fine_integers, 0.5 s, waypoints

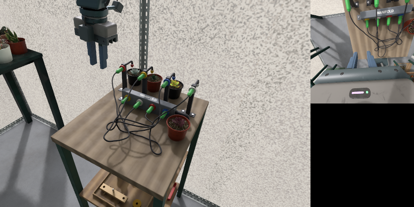R 613 58 223, 1 6 -100, -27 -96 -6, 28. Camera 136 -207 477, 78 14 -61, 22 -97 6
61263,5850,22335,-30559,4210,18,2778

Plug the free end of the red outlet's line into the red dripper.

54509,5785,24935,-31139,4291,221,2778
